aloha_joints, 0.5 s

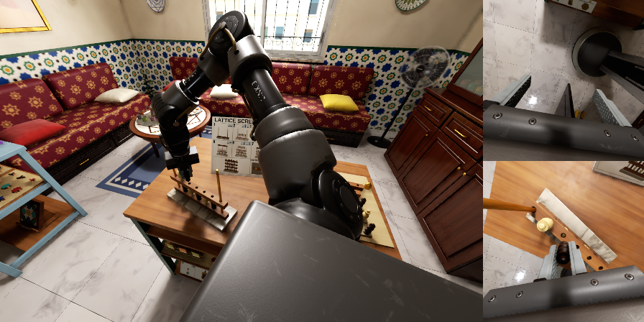R joints -52 141 27 110 -48 8 10, 513 -405 962, 11 -8 -99, -64 -77 -1, 20. L joints 140 8 -122 129 -42 25 130, 376 87 1079, 0 0 -100, -97 -22 0, 110. Torso joints 735. Base. Head -62 40. Camera 90 -76 1441, 36 -68 -64, -88 -47 0
[2.442, 0.142, -2.135, 2.250, -0.730, 0.442, 2.274, 1.00, -0.904, 2.462, 0.470, 1.917, -0.839, 0.140, 0.183, 0.18, 0.735, 0.000, 0.000, 0.000, -1.077, 0.696]

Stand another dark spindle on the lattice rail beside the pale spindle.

[2.442, 0.142, -2.135, 2.251, -0.730, 0.442, 2.275, 1.00, -0.964, 2.465, 0.461, 1.863, -0.806, 0.124, 0.152, 0.00, 0.735, 0.000, 0.000, 0.000, -1.076, 0.697]
